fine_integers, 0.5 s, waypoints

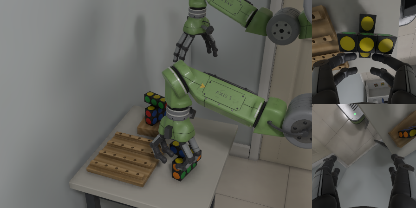R 461 -260 966, 0 0 -100, 65 76 0, 126, tips 18 -74 147, 18 74 147, -18 74 147, -18 -74 147. L 396 191 845, 2 9 -100, -97 26 0, 31, tips 18 24 131, 18 -23 131, -18 -22 130, -18 23 131. Base. Camera 156 949 1518, 31 -80 -52, -94 -35 -2
46057,-26000,96620,10964,29428,10,12610,1842,-7384,14667,1842,7367,14672,-1842,7367,14672,-1842,-7365,14673,39563,19091,84519,-18654,24379,884,3104,1804,2357,13086,1842,-2347,13091,-1842,-2236,13036,-1842,2265,13053,0,0,0

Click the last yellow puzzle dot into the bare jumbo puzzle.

46008,-25988,96651,10961,29422,12,12610,1842,-7381,14668,1842,7362,14674,-1843,7362,14674,-1842,-7362,14674,40070,19095,84728,-18633,24330,632,3106,1805,2350,13087,1842,-2336,13099,-1842,-2181,13000,-1842,2244,13045,-2,-1,-1
